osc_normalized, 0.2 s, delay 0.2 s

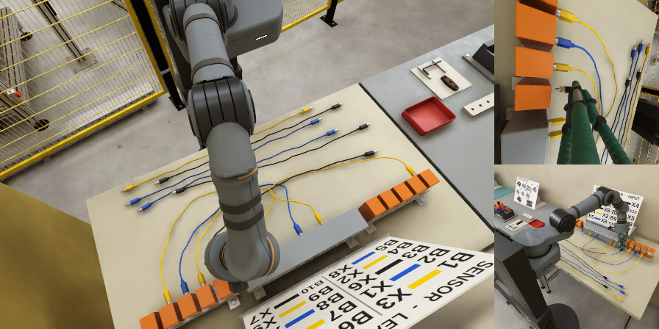R 582 -256 934, -27 -27 -92, -55 -74 38, 19. Base. Camera 730 -199 1683, -42 17 -89, 44 90 -4

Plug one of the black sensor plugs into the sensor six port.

[0.059, 0.004, -0.003, 0.000, 0.000, 0.000, 0.85, 0.000, 0.000, 0.000]
